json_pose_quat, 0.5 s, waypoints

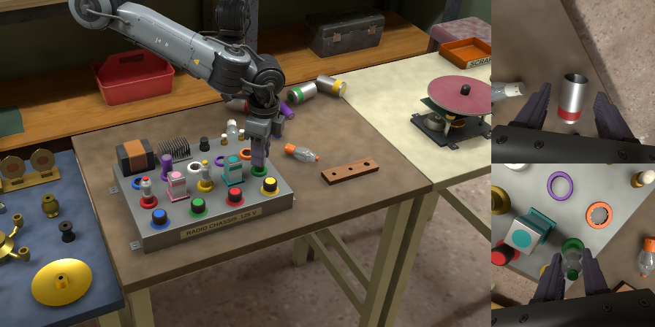R 269 -5 98, -1 -2 -100, -71 71 -1, 27. L -64 65 76, 0 0 -100, -77 64 0, 61. Base. Camera 1132 -442 880, -70 32 -64, 41 91 2
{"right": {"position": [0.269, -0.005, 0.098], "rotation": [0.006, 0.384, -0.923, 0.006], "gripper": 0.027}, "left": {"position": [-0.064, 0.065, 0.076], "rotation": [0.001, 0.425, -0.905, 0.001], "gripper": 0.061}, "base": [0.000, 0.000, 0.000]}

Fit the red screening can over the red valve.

{"right": {"position": [0.268, -0.005, 0.089], "rotation": [0.001, 0.383, -0.924, -0.001], "gripper": 0.000}, "left": {"position": [-0.066, 0.068, 0.029], "rotation": [0.001, 0.425, -0.905, 0.000]}}
